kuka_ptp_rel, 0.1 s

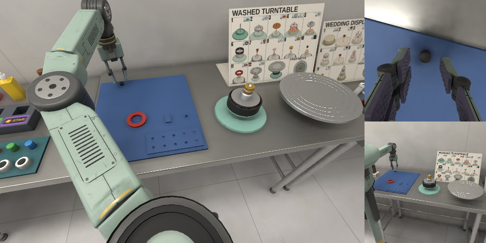R joints -37 100 87 48 84 99 153, 885 149 54, 0 0 -100, 26 -97 0, 38. Torso joints 560. Base. Head -10 50. Camera 231 -13 485, 63 -11 -77, -17 -99 0

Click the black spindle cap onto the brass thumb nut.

PTP_REL {A1 -0.15, A2 -0.66, A3 0.27, A4 0.42, A5 0.26, A6 -0.66, A7 -0.20}
GRIP(30.1)
